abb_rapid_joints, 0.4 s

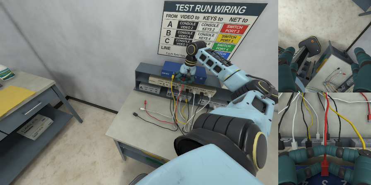R joints -39 77 52 90 80 -102 -44, 344 -589 225, -1 0 -100, 84 55 0, 0, tips 19 -5 108, 19 6 109, -19 12 107, -19 -12 108. L joints 147 17 -146 40 -33 115 -17, 498 280 574, 0 -1 -100, 91 -43 0, 112, tips 19 66 131, 19 -66 131, -19 -66 131, -19 66 131. Torso joints 764. Base. Head -38 45. Camera 114 -48 647, 56 -44 -71, -62 -79 0
T_ROB_R: MoveAbsJ [-39.4,76.6,51.8,89.7,79.6,-101.8,-44.3], vmax, fine, tool0;
T_ROB_R: g_MoveTo 0.0;
T_ROB_R: Set_thumb [18.6,-4.5,108.3];
T_ROB_R: Set_index [18.6,5.7,108.7];
T_ROB_R: Set_middle [-18.6,12.0,107.1];
T_ROB_R: Set_ring [-18.6,-11.6,107.7];
T_ROB_L: MoveAbsJ [147.5,16.7,-145.8,39.7,-33.4,115.0,-17.2], vmax, fine, tool0;
T_ROB_L: g_MoveTo 111.7;
T_ROB_L: Set_thumb [18.6,66.1,131.1];
T_ROB_L: Set_index [18.6,-66.1,131.0];
T_ROB_L: Set_middle [-18.6,-66.1,131.0];
T_ROB_L: Set_ring [-18.6,66.1,131.0];
Set_torso [764.0];
Set_base [0.0,0.0,0.0];
Set_head [-38.1,45.0];

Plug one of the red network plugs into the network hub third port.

T_ROB_R: MoveAbsJ [-39.2,78.8,50.2,86.5,80.7,-100.2,-45.6], vmax, fine, tool0;
T_ROB_R: g_MoveTo 0.1;
T_ROB_R: Set_thumb [18.6,7.3,97.7];
T_ROB_R: Set_index [18.6,-11.8,91.7];
T_ROB_R: Set_middle [-18.6,-3.3,95.1];
T_ROB_R: Set_ring [-18.6,5.2,93.0];
T_ROB_L: MoveAbsJ [146.6,15.9,-145.7,38.4,-33.4,115.4,-17.3], vmax, fine, tool0;
Set_base [-0.1,0.1,0.0];
